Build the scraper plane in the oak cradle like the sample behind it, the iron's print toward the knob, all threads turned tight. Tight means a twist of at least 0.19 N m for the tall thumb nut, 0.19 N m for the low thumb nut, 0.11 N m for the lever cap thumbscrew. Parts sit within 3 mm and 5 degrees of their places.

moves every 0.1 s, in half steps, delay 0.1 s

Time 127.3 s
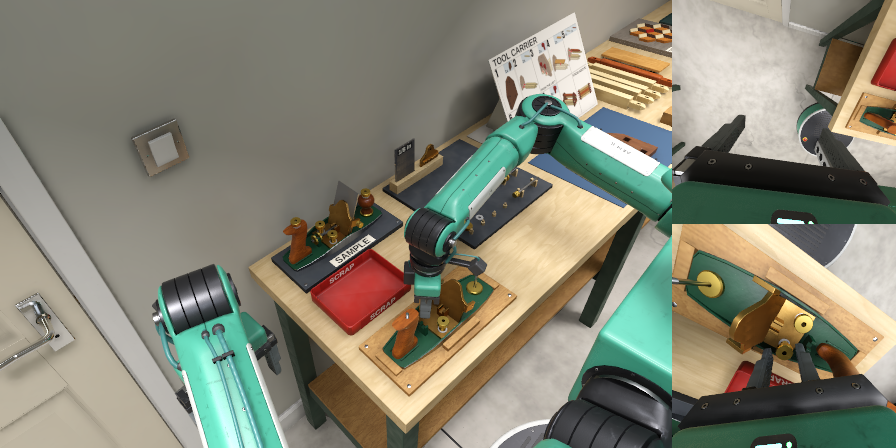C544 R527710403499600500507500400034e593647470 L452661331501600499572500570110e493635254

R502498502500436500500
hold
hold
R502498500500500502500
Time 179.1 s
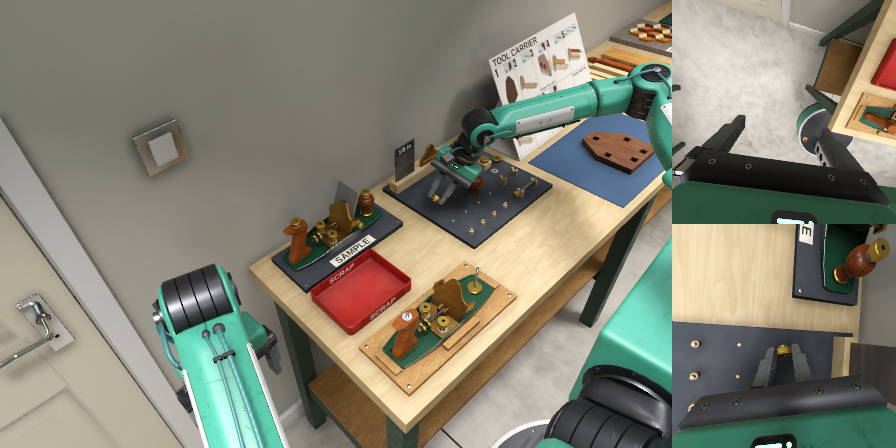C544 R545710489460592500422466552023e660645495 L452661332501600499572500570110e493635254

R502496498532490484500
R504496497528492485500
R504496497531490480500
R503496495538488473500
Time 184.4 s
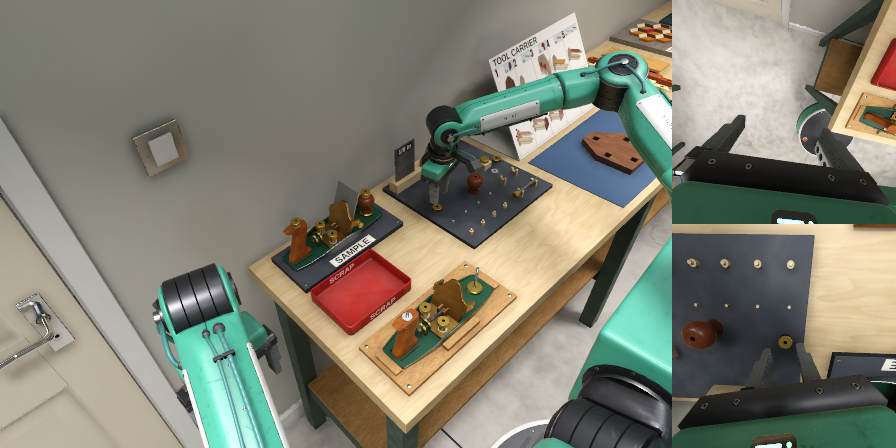C544 R546709488500600504440503420036e639637491 L453661332501600499572500570110e493635254

R502514500498496500500
hold
R504502499
hold
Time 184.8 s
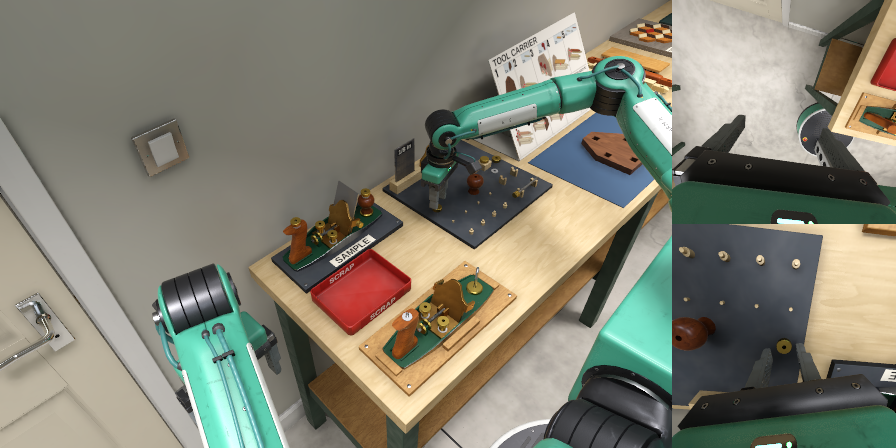C544 R546712488500600501445500417036e639639491 L452661332501600499572500570110e493636254

hold
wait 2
R502510500
R502524500500502500500
R502526500
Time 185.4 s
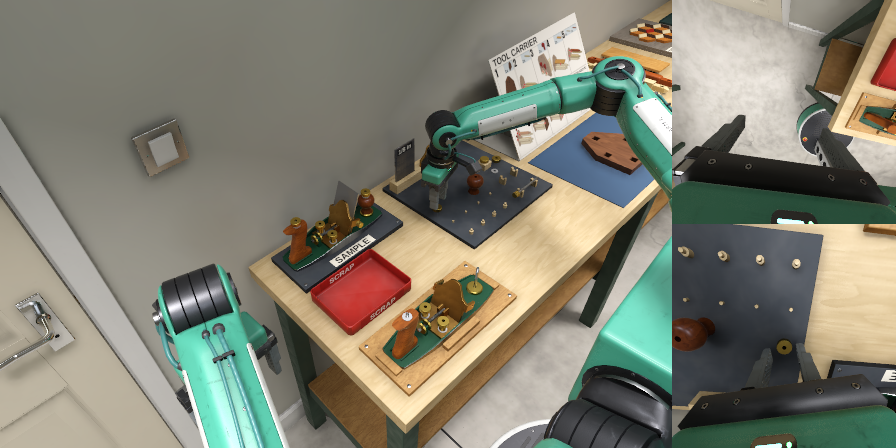C544 R546713488500600501444500417036e638640492 L452661331501600499572500570110e493636254

R502518500
R504508499
hold
hold
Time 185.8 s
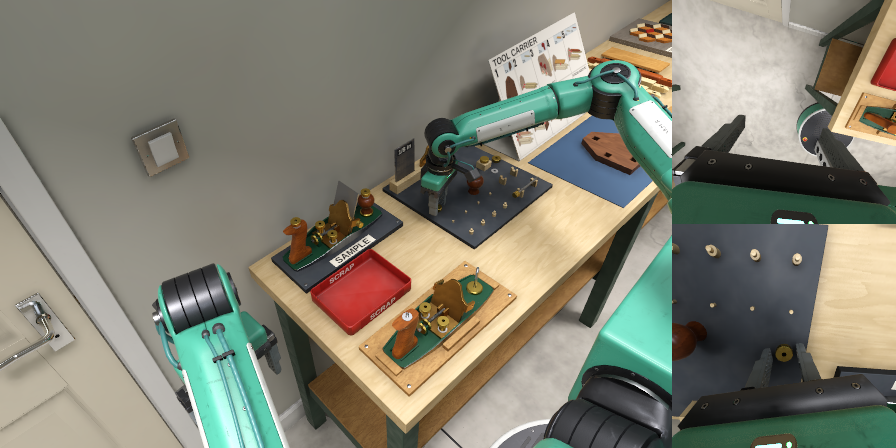C544 R546718488500600501444501417036e638642492 L452661332501600499572500570110e493636254

R502498500500500502464
hold
hold
hold
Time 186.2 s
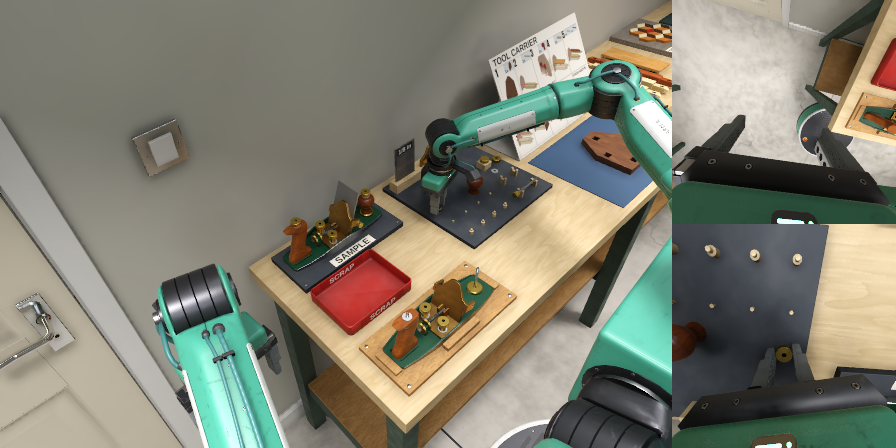C544 R546718487499600501444500417024e638642492 L452661332501600499572500570110e493636254

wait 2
R502484500
R501468496
R498452480500496500500
R491442459500492500500
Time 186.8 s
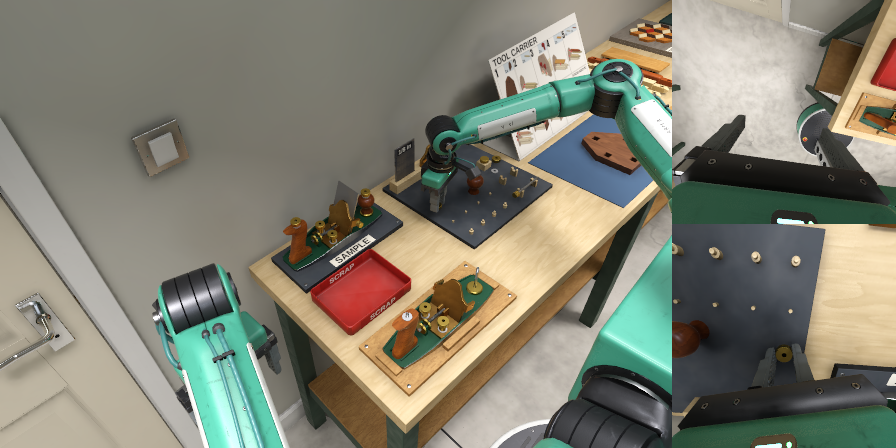C544 R546715487499600501444500417024e639641492 L452661332501600499572500570110e493636254

R482442432500484500500e475466484
R476448413500476500500e464466480
R475456405500470498500e456476480
R474464401498468498500e451482478
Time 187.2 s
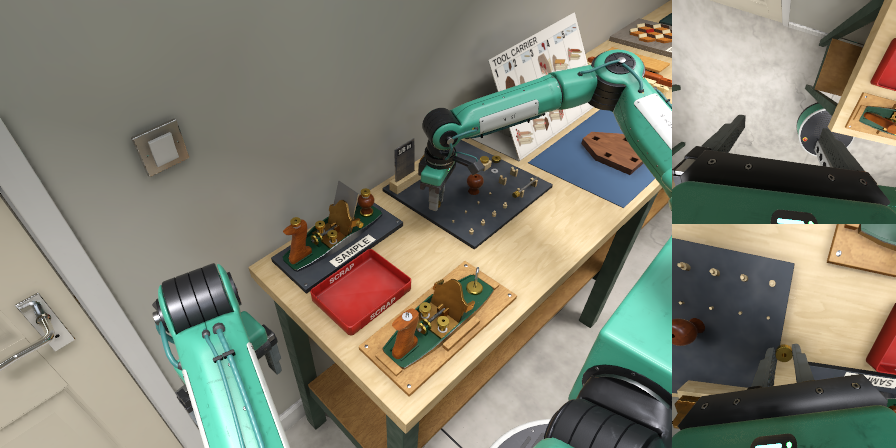C544 R541702471499600501456501410024e632633488 L452661331501600499572500570110e493635254

R474468401498466500500e449482475
R474470399500466502500e446484473
R472472399500466500500e442486470
R472474399500466500500e439486466
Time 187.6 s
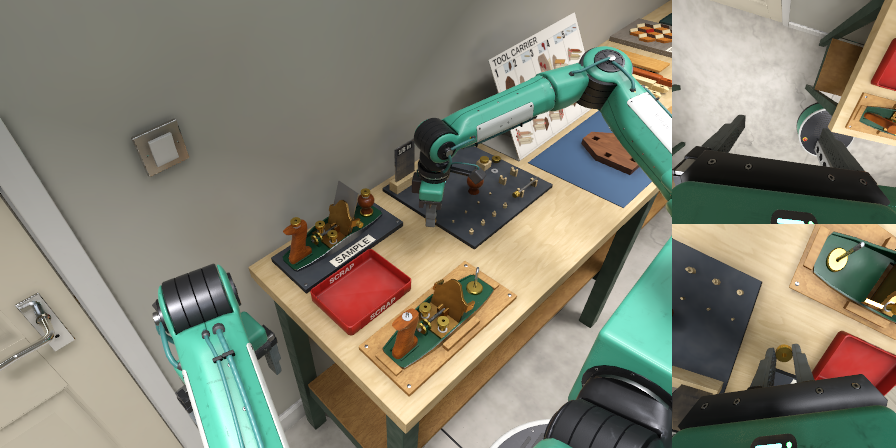C544 R536696452500600501477500403024e624629483 L452661332501600499572500570110e493635254

R472474399500466500500e440486462
R474472399498466500500e440488458
R474472399498466500500e439490456
R472472399500468500500e436490450
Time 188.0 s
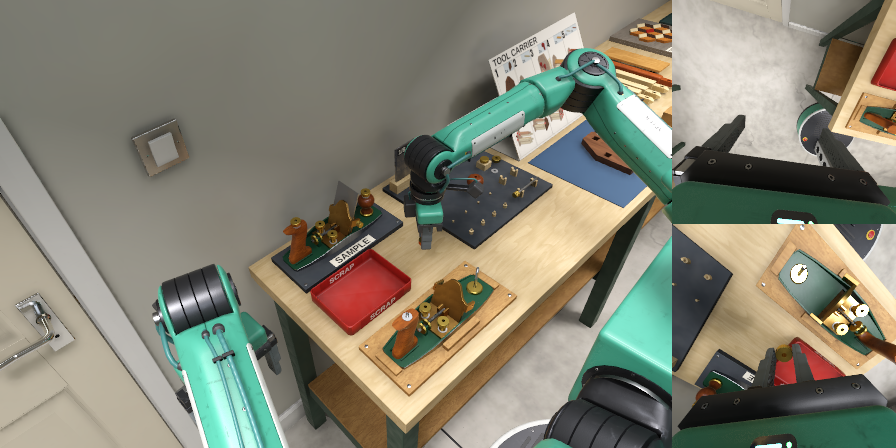C544 R529690430500600500503500400024e611626475 L452661331501600499572500570110e493635254

R472474399500468502500e436492447
R472476399500466502500e439494444
R472478401500468500500e440496440
R475482405498474500500e442498439
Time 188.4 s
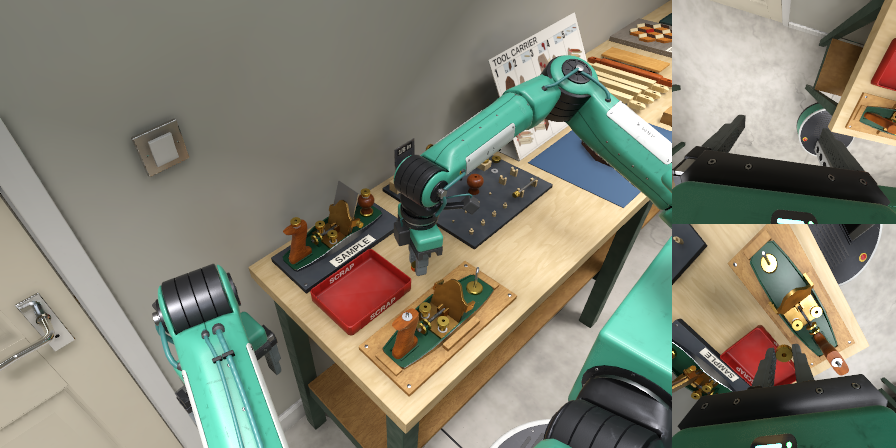C544 R522684404500600501531501405024e594623460 L452661331501600499572500570110e493635254

R479490416498482500500
R484496432500490502500
R490508455
R493514475498498500500
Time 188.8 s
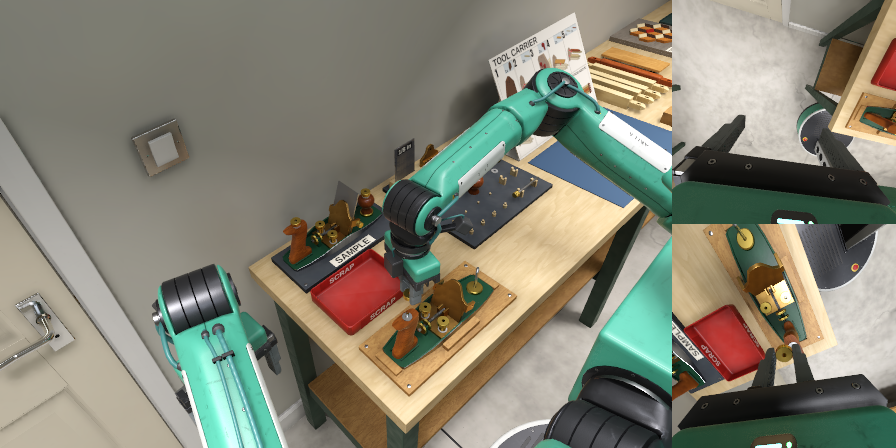C544 R517683387500600501542501409024e586623450 L452661331501600499572500570110e493635254

R500518490
R504514497
R504506499
hold
